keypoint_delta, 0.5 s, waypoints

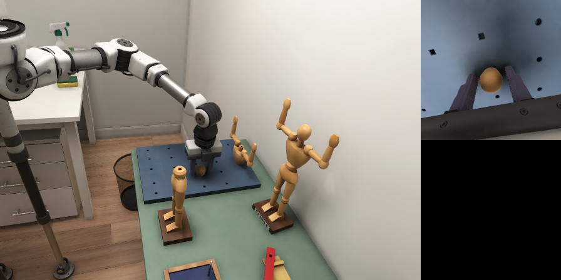R 40 657 730, 0 100 0, 96 0 29, 47. Base. Camera 1457, 7 58 81, 99 -11 0

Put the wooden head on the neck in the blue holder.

R500500500524500507476500493
